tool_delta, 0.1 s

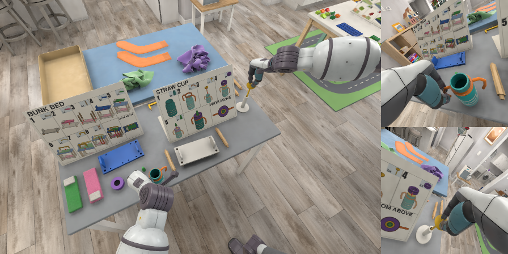R 320 686 695, 1 100 0, -23 0 97, 0, tips 21 44 153, 25 69 155, 9 55 79. L -189 827 212, -1 100 6, 85 4 -52, 0, tips 23 -43 153, 24 -71 155, 9 -56 78. Camera 896, 1 85 53, 100 -1 0

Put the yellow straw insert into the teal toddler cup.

R510495460500500500500t501511497i502488496m500500500 L500501492500500500512t500509500i499490499m500501506
